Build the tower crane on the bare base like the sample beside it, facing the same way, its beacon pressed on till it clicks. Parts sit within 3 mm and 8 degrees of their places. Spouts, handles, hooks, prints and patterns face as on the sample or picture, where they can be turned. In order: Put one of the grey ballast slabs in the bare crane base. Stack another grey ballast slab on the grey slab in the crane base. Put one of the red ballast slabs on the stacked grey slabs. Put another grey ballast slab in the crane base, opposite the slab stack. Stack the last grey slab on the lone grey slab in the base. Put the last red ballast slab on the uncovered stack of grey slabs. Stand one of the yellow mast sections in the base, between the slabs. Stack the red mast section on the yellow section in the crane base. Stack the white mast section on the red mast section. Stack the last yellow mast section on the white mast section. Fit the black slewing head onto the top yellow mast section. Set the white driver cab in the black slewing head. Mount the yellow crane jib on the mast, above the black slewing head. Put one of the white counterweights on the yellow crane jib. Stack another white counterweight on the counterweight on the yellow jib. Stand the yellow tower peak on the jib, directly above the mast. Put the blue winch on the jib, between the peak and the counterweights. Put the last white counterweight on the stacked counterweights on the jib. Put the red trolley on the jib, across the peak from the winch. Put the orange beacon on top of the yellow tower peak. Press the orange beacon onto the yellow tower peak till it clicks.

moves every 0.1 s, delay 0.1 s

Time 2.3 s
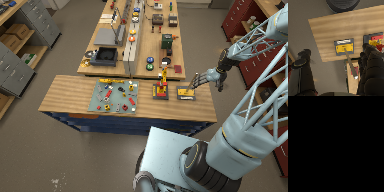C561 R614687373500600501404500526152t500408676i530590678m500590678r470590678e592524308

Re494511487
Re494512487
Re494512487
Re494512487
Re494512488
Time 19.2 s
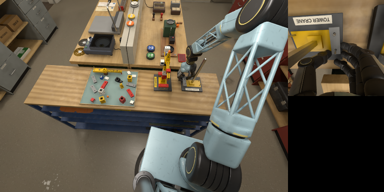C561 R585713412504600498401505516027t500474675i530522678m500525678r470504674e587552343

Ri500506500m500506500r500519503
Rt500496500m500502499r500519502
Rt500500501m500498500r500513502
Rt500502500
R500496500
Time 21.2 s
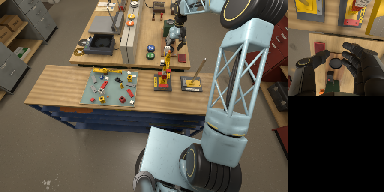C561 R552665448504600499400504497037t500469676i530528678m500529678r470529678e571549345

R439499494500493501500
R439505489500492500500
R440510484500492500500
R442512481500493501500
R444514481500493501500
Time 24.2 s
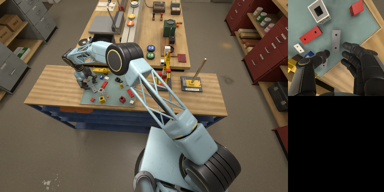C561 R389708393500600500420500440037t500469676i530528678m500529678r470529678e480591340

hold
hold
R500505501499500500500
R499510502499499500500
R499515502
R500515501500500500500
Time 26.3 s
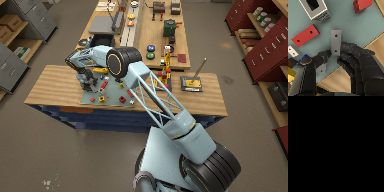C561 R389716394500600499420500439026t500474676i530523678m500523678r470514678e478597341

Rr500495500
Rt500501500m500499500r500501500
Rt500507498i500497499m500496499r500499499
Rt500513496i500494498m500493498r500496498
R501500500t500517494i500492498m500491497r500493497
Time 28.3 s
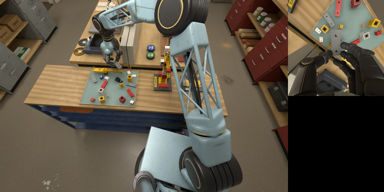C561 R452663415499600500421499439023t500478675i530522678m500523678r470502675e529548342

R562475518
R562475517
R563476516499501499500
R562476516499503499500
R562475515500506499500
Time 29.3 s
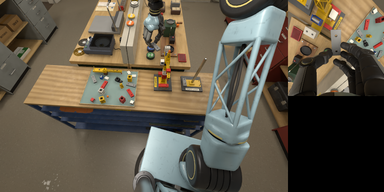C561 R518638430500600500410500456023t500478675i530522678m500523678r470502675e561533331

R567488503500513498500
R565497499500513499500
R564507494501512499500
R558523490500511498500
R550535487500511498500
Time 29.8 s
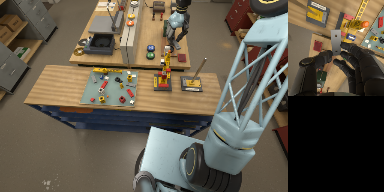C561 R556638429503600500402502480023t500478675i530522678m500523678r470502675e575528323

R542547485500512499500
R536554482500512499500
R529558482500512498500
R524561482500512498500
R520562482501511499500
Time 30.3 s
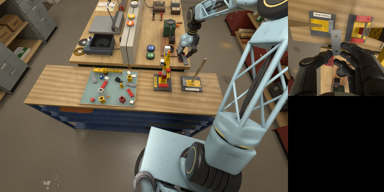C561 R575668420505600499400505503023t500478675i530522678m500523678r470502675e581532326

R518562482501510499500
R515559483500507499500
R511553485500504499500
R507539489500502500500
R504523493
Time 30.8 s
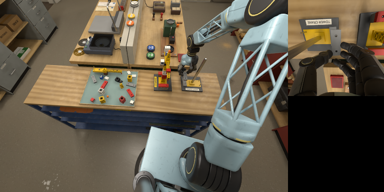C561 R582698411505600499401505515023t500478675i530522678m500523678r470502675e584542336

R502510497
R500503499
hold
hold
R505501500499499501500
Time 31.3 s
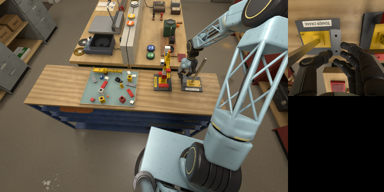C561 R583701411505600499401505515023t500478675i530522678m500523678r470502675e584543337

R509502499497498501500
R508504499498499501500t500512496m500485495
R503504500
R500504500
R500504500
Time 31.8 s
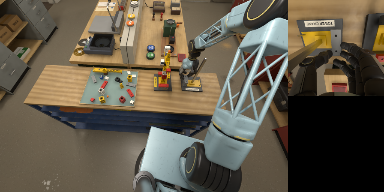C561 R585703411504600497401504513023t500477675i530521678m500523678r470502675e587546338

R500506500
R500507500
R500510500
R500511500
R500508500
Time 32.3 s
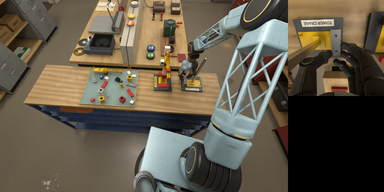C561 R585707410504600497401504513023t500477675i530521678m500523678r470502675e587548340

R500504500
R500502500
hold
hold
Rt500507498i500496499m500493498
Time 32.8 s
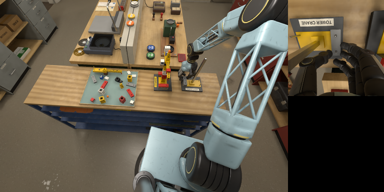C561 R585709411504600497401504513023t500477675i530521677m500523678r470502675e587549341

Rt500501500i500501500m500500501
Rt500499500m500501500r500501500
Ri500501500m500501500
Rt500499499i500501500m500501499r500502500
Ri500501500r500502500
Rt500495500i500505500m500505500r500506501
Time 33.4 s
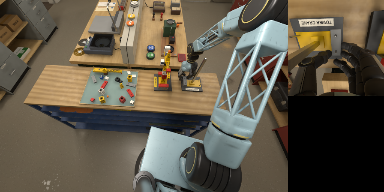C561 R585709411504600497401504513027t500475675i530523678m500525678r470503675e587549341

Rt500491500i500508500m500508500r500515502
Rt500492500m500506500r500519502
Rt500496500i500504500m500502500r500519502
Rt500500501i500500501m500499500r500514501
Rt500502500i500499500m500498500
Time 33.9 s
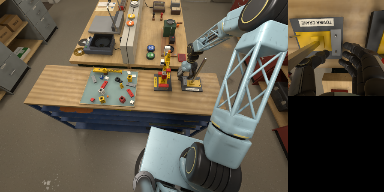C561 R585709411504600497401504513040t500467676i530530678m500531678r470525678e587549341

R500497500
R500491500t500501500
R498486503
R496486507
R492485516
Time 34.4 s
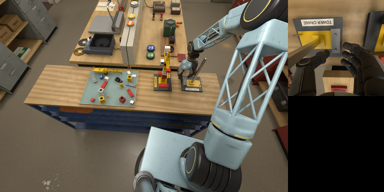C561 R584704412504600497401504513038t500469676i530529678m500529678r470528678e587547340

R486481528
R480476538
R475473543
R471471544
R468470542500499500500
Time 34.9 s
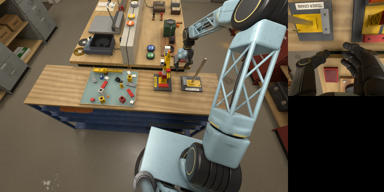C561 R575693430504600496401504513037t500469676i530529678m500529678r470528678e582549343

R464471539500495500500
R460470534501491500500
R455471525501487501500
R451473515501485501500
R448477503501484501500
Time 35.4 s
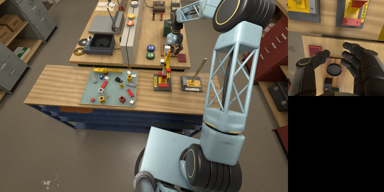C561 R550675448504600497400503495037t500469676i530529678m500529678r470528678e570554349

R444481492501483501500
R445485481501483501500
R446491474501483502500
R449496468501483502500
R451501465500483502500
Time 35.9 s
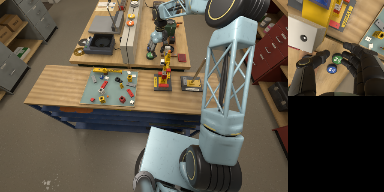C561 R520669438502600500407502463037t500469676i530529678m500529678r470528678e560546343

R453504462500485501500e490488490
R454507461500489501500
R456509460500493501500
R457512459
R458515458
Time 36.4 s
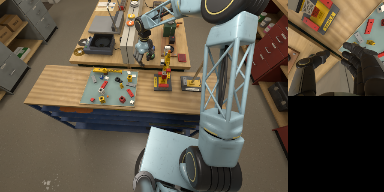C561 R495673416501600501415501447037t500469676i530529678m500529678r470528678e552540338

R459518458
R461522460
R463526461
R466533463
R470539466
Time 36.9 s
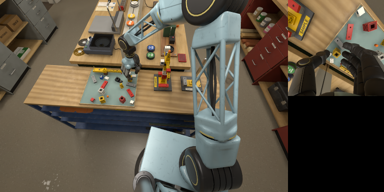C561 R476684396501600501415501447037t500469676i530529678m500529678r470528678e541539336

R476542473
R484543482
R491537489
R496525495
R499513498
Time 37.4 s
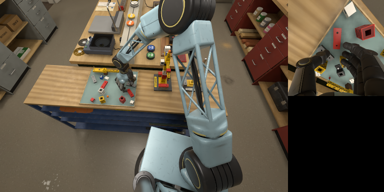C561 R466706385501600500415501447037t500469676i530529678m500529678r470528678e527548340

R500505500
hold
hold
R501499500
hold
hold
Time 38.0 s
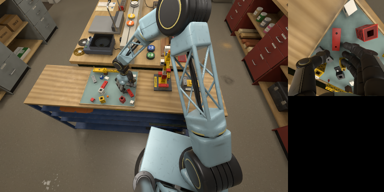C561 R466708385500600501415501447037t500469676i530529678m500529678r470528678e526550342

R501500500
hold
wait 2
R501504499499499501500
R501509498
R501513498
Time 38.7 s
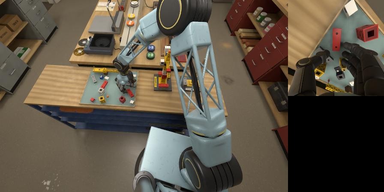C561 R466710385500600500416499446037t500469676i530529678m500529678r470528678e526551343

R499514499
R500511499
R501508500t500502500i500499500m500498500r500499500
Rt500505500i500496500m500495500r500496500
hold
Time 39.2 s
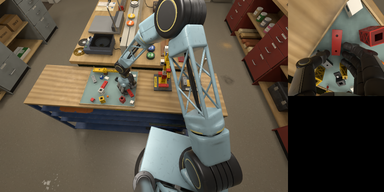C561 R466715384500600500416499446036t500469676i530529678m500529678r470528678e524554345

Rt500505500i500496500m500495500r500496500
Rt500505500i500496500m500495500r500496500
Rt500505500i500496500m500495500r500496500
Rt500505500i500496500m500495500r500496500
Rt500501500i500495501m500500499r500496501
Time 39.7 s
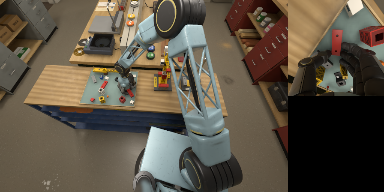C561 R466715384500600500416500446026t500474676i530524678m500523678r470523678e524554345

Ri500501500m500500499r500496500
Rt500500499r500496500
Rr500495500
Rr500495500
Rm500500501r500495500
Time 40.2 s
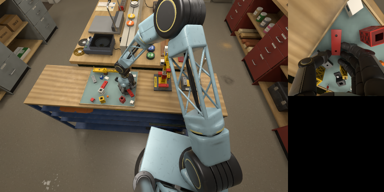C561 R466715384500600500416500446026t500474676i530523678m500523678r470517678e524554345

Rr500495500
Rr500495500
R500501500r500495500
Rm500499500r500499500
Rt500506498i500497499m500496499r500498499
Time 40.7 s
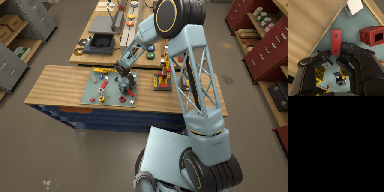C561 R466715384499600500416499446026t500473676i530524678m500523678r470510678e524554345

Rt500512496i500493498m500493498r500496498
Rt500516494i500491497m500491497r500494496
R500500500i500493498m500490497r500495497
R501496500i500493498m500489497r500496498
R502489500t500513496r500498500
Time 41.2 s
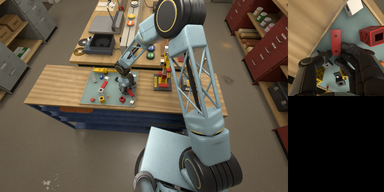C561 R466715384499600500416499446023t500477674i530521677m500523678r470504675e525554345

R507480499
R514473498500501500500m500488496
R523463498
R530454499499502500500
R533449498499503500500
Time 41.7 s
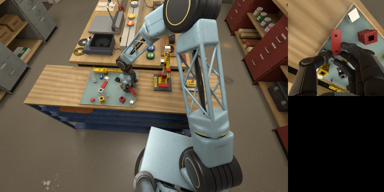C561 R474701384499600500415499447023t500478675i530522678m500523678r470502675e536541337

R535448498499504499500
R535448499500505499500
R535449500500506499500
R536449501499507499500
R536450502499507499500
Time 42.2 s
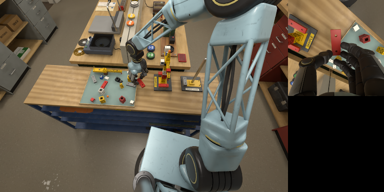C561 R493672383500600501411500455023t500478675i530522678m500523678r470502675e552523318

R538450504499507499500
R538451505499508499500
R539452506500508499500
R540453508500507499500
R542454511499507499500
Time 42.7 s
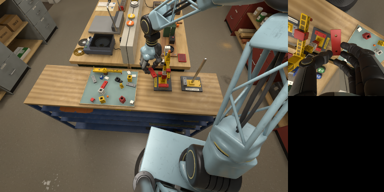C561 R513646386501600501405501468023t500478675i530522678m500523678r470502675e561512299

R543458514499507499500
R544463519500507499500
R546468524500507499500
R547478529499507499500
R546489533499507499500
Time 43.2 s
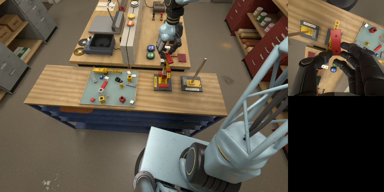C561 R535626394502600501402502479023t500478675i530522678m500523678r470502675e565510293

R544502535500507498500
R540515534501507499500
R537529531501507499500
R535540528500507499500
R530549521500507499500
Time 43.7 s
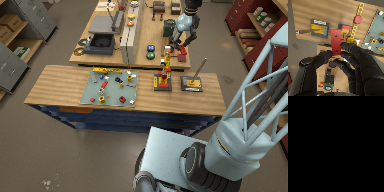C561 R560632414503600500400503494023t500478675i530522678m500523678r470502675e575519310

R526554514501507498500t500512496i500492497m500487496
R522557506501507498500
R520558501501506499500
R518560497501506500500
R517560493501506499500
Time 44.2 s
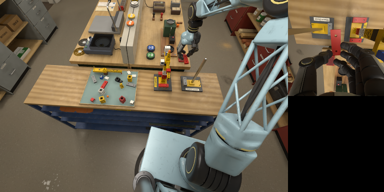C561 R573659419504600499400504506023t500477675i530521677m500523678r470502675e579528322

R514559490501504499500
R512559488501503499500
R512554488
R509546489500501500500
R506533491500501500500
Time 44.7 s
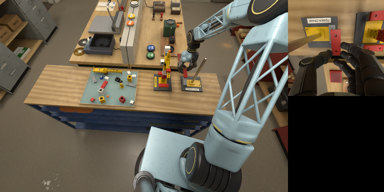C561 R581691414505600499401505513023t500477675i530521677m500523678r470502675e583539333

R503520494
R501508497
hold
hold
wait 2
R499500500
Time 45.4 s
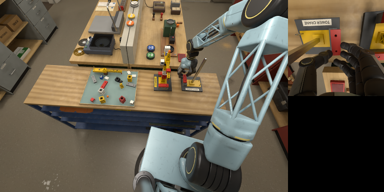C561 R583701411505600499401505514023t500477675i530521677m500523678r470502675e584544337

hold
hold
hold
R506501498500500502500
R510502497500500503500
R509503497
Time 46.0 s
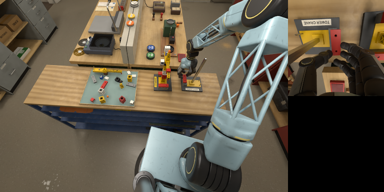C561 R584702411504600499401504514023t500477675i530521677m500523678r470502675e588544337

R502504499t500511496m500486495
R498505500
R500505500
R501506500
R500507500
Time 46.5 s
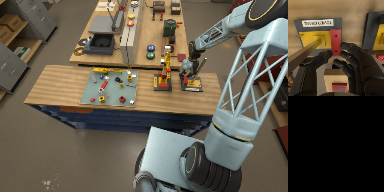C561 R585704410503600499401503514023t500477675i530521677m500523678r470502675e588546338

R500505500
R500502500
hold
hold
Rt500506498i500497499m500494498
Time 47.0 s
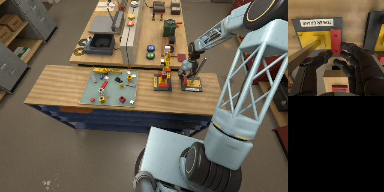C561 R585706411503600499401503514023t500477675i530521677m500523678r470502675e588547339

Rt500501500i500501500m500500501
Rt500499500m500501500r500501500
Ri500501500m500501500
Ri500501500m500501499r500502500
Rt500499500i500502500r500502500
Rt500495500i500505500m500505500r500506501
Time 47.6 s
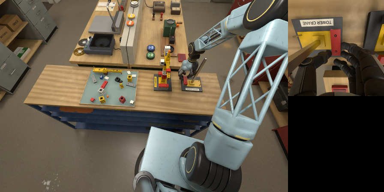C561 R585706411503600499401503514027t500475675i530522677m500525678r470503675e588547339

Rt500491500i500508500m500508500r500514502
Rm500506500r500518502
Rt500496500i500503501m500502500r500519502
Rt500500501m500499500r500514501
Rt500502500m500498500r500508501
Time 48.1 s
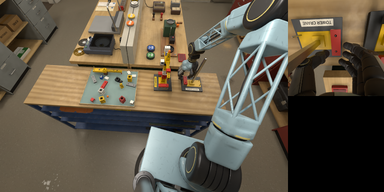C561 R585706411503600499401503514041t500467676i530530678m500531678r470523677e588547339

R500496500
R499490500t500501500
R498486502r500501500
R498485508
R495481519
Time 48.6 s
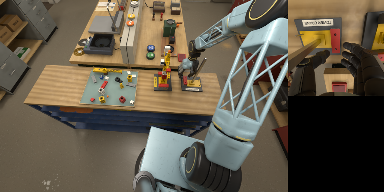C561 R585701412503600499401503514038t500469676i530529678m500529678r470528678e588544337

R491474531
R486469539
R481466544
R475464544
R469464541
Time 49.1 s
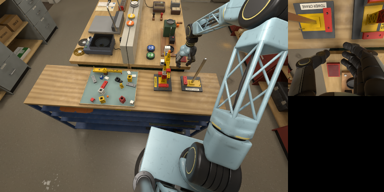C561 R577686431503600499401503514038t500469676i530529678m500529678r470529678e584546339

R463467535
R455469528501499500500
R448473519501497500500
R443478509501492500500
R441486500500485500500
